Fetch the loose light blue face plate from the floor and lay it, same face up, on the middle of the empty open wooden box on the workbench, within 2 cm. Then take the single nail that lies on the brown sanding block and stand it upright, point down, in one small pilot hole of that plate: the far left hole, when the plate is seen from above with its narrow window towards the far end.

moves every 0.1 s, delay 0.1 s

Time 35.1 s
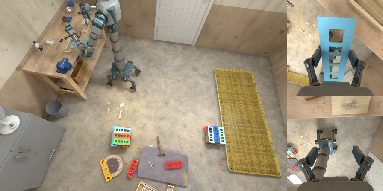C565 R312830673500600501520499598096e377800712 L293830581500600500460500592079e341804524

B551502499
B541501499
B529501499
B516501499
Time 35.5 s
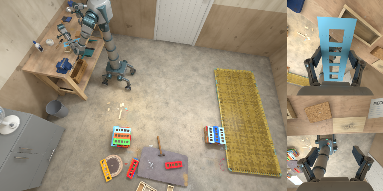C565 R293830677500600501520499598096e360800716 L274830584501600500461500592079e323804527

hold
hold
hold
hold
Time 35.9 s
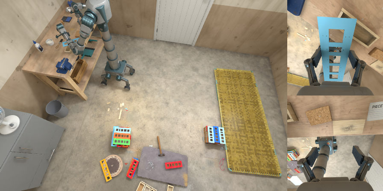C565 R293830677499600501520499598096e358800716 L274830584500600500461500592079e322804527

hold
hold
hold
hold
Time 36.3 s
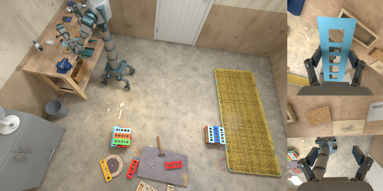C565 R293830677500600501520499598096e358800716 L273830584500600500461500592079e322804527

hold
hold
R486505498501500505500e494494503 L493501508500490500500e491496506
R470512496502500511500e490493502 L485504517500479500500e483491511
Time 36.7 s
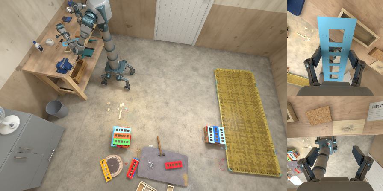C565 R290831677496600501520499598096e357799716 L272830586500600500455500589079e320803528

R457518495503500516500e489499493 L478507524500471500500e476486515
R448522493504500520500e489505486 L473509528501465500500e473483518
R444523491504500522500e491510478 L472510529501462501500e475484523
R444523492504500523500 L474512528501461501500e484492531
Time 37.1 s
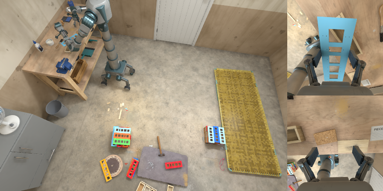C565 R268841674471595506520500598096e353800710 L261835598501600499417501556079e309797536

R447525492504500523500 L479520523501461501500e496503534
R452528493504500521500 L485530517500464501500e503508530
R466531494503500514500 L493535509500477502500
R481531496501500507500 L499535503500491502500
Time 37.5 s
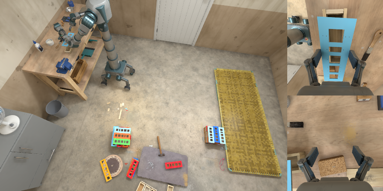C565 R247855671447584511520500598096e348804700 L253847606501600500400501510079e309799549

R493525497 L502529500
R500518498 L502520499
R502509500 L502509499
hold
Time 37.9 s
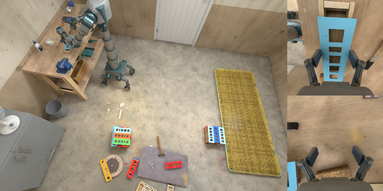C565 R245864671445583511520500598096e348805696 L253857606500600500400500508079e311801550

hold
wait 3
R502498499
R502497499 L501498499
hold
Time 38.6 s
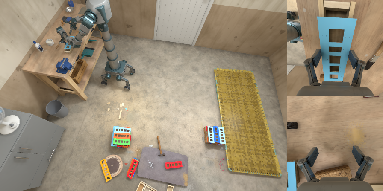C565 R246864670445583511520500598096e348805696 L253857606500600500400500508079e312801550

hold
hold
L502500500
L502502500
L501504500500499500500
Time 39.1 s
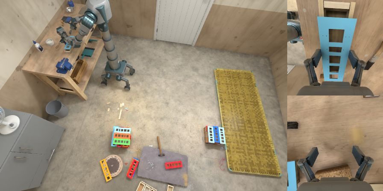C565 R246863670445583511520500598096e348805696 L253858606500600500400500508079e312801550

L501504499
L501504499
L501504499
L502504500
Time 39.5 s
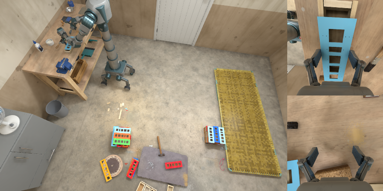C565 R246863670445583511520500598096e348805696 L253860605500600500400500507079e312802551

L502503500
L501498500
hold
hold
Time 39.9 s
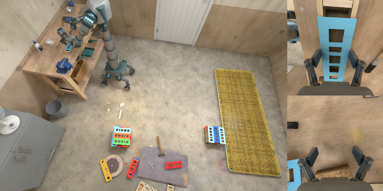C565 R246863670445583511520500598096e348805696 L253861605500600500400500507079e312802551

hold
hold
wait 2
L502496499
L502494499500501500500
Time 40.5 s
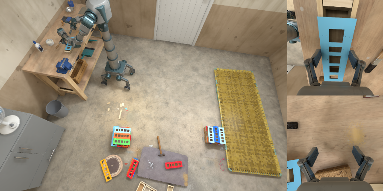C565 R246863670445583511520500598096e348805696 L253861605500600500400500507079e312802551

L501495497
L500496495
L500497495
L501498495
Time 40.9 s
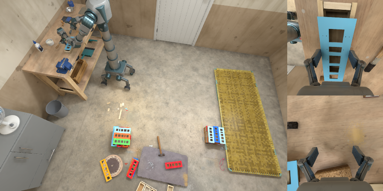C565 R246863670445583511520500598096e348805696 L253859604500600500400500508079e312802549

L501499494
L501499494
L501498495
L501498495
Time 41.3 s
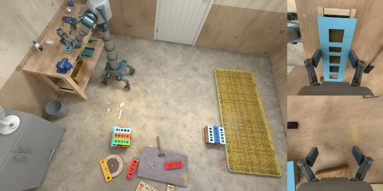C565 R246863670445583511520500598096e348805696 L253859602500600500400500508079e313802547

L501498494
L501498494
L500499495
L500500496
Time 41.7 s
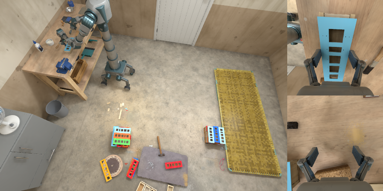C565 R246863670445583511520500598096e348805696 L253859600500600500400500508079e313802546

L501501496
L501502497
L501502499
L501502500
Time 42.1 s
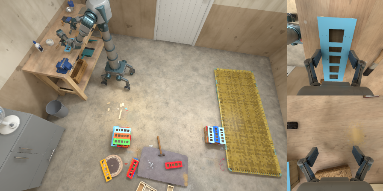C565 R246863670445583511520500598096e348805696 L253861598500600500400500508079e313802545

L501498500
hold
hold
hold
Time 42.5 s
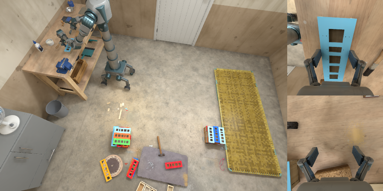C565 R246863670445583511520500598096e348805696 L253861598500600500400500508079e313802545

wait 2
R502497500500499500460 L501498500500500500517
R505492499501494498460
R508487499503487496460
R510485499506477493460 L502497500
